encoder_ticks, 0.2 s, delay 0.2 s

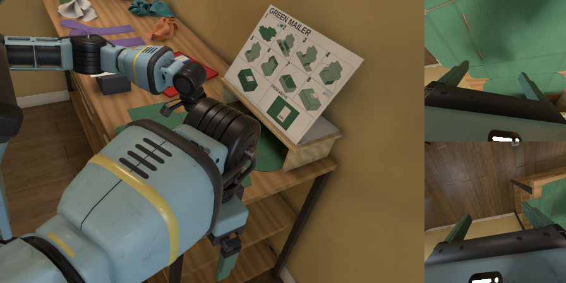R joints 22 117 20 107 119 -93 24, 403 -442 298, 0 0 -100, 0 100 0, 110. L joints 111 0 -79 57 72 -81 30, 641 -41 100, 22 -14 -97, 45 89 -3, 110. Torso joints 388. Base. Camera 226 -678 747, 44 62 -65, 86 -49 12
2299,3382,2271,3268,3407,992,2323,110,3309,2053,1149,2699,2867,1126,2384,110,388,0,0,2048

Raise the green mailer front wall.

2300,3382,2271,3268,3407,991,2323,110,3336,2068,1105,2620,2955,1034,2498,110,387,0,0,2048
